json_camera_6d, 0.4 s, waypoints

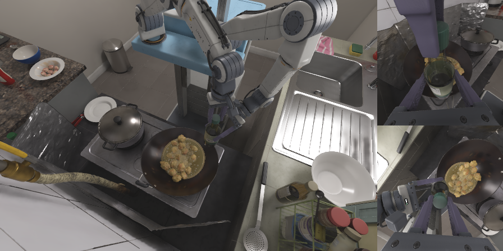R 103 -26 659, 0 51 86, -98 17 -10, 33. L 101 29 747, -76 57 32, -39 -79 47, 64. Camera 1674, -1 -51 -86
{"right": {"position": [0.103, -0.026, 0.659], "rotation": [0.197, 0.842, -0.502, -0.980, 0.172, -0.097], "gripper": 0.033}, "left": {"position": [0.101, 0.029, 0.747], "rotation": [-0.521, -0.232, -0.822, -0.394, -0.789, 0.472], "gripper": 0.064}}

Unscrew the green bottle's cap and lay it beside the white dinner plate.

{"right": {"position": [0.103, -0.028, 0.655], "rotation": [0.254, 0.830, -0.497, -0.967, 0.220, -0.127], "gripper": 0.023}, "left": {"position": [0.101, 0.028, 0.747], "rotation": [-0.518, -0.234, -0.823, -0.397, -0.786, 0.473], "gripper": 0.054}}
